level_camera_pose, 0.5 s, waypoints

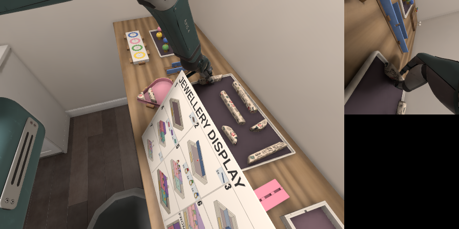R 168 508 584, 58 82 -2, 3 0 100, 8, tips 15 31 124, 15 65 125, 7 43 71. Base. Camera 1396, -2 80 60, 100 2 0
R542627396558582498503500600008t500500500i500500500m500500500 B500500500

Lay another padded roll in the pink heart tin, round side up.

R542617396558582498503500600000t501508498i501492498m500500495
